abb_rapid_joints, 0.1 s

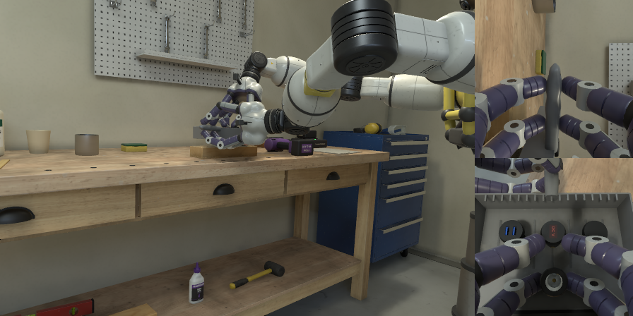R joints 93 8 -79 46 -72 76 -135, 945 47 1002, 8 54 -84, 99 -14 0, 20, tips 29 -23 234, 29 23 234, -29 24 234, -29 -24 235. L joints 97 41 -114 109 -6 -58 -73, 960 224 1002, 98 -14 -13, 12 -5 99, 16, tips 29 20 234, 29 -21 234, -29 -23 234, -29 19 234. Torso joints 560. Camera 381 1450 1044, 36 -93 -11, -93 -36 4
T_ROB_R: MoveAbsJ [92.7,8.0,-79.3,45.9,-72.4,75.8,-135.4], vmax, fine, tool0;
T_ROB_R: g_MoveTo 20.0;
T_ROB_R: Set_thumb [29.5,-22.8,234.4];
T_ROB_R: Set_index [29.5,22.7,234.3];
T_ROB_R: Set_middle [-29.5,23.9,234.5];
T_ROB_R: Set_ring [-29.5,-24.0,234.6];
T_ROB_L: MoveAbsJ [96.7,41.1,-114.1,109.2,-5.7,-58.4,-72.7], vmax, fine, tool0;
T_ROB_L: g_MoveTo 15.6;
T_ROB_L: Set_thumb [29.2,20.2,233.7];
T_ROB_L: Set_index [29.5,-21.0,233.7];
T_ROB_L: Set_middle [-29.5,-22.6,234.3];
T_ROB_L: Set_ring [-29.5,18.6,233.9];
Set_torso [559.7];

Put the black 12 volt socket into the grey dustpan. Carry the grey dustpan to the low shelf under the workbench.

T_ROB_R: MoveAbsJ [92.7,8.1,-79.3,45.9,-72.4,75.8,-135.4], vmax, fine, tool0;
T_ROB_R: g_MoveTo 43.5;
T_ROB_R: Set_thumb [29.5,-38.8,234.4];
T_ROB_R: Set_index [29.5,38.7,234.3];
T_ROB_R: Set_middle [-29.5,31.9,232.5];
T_ROB_R: Set_ring [-29.5,-31.0,232.6];
T_ROB_L: MoveAbsJ [96.5,41.3,-113.8,109.2,-5.7,-58.3,-72.0], vmax, fine, tool0;
T_ROB_L: g_MoveTo 0.9;
T_ROB_L: Set_thumb [29.5,0.5,225.3];
T_ROB_L: Set_index [29.5,8.7,220.4];
T_ROB_L: Set_middle [-29.5,10.4,219.3];
T_ROB_L: Set_ring [-29.5,-10.4,220.8];
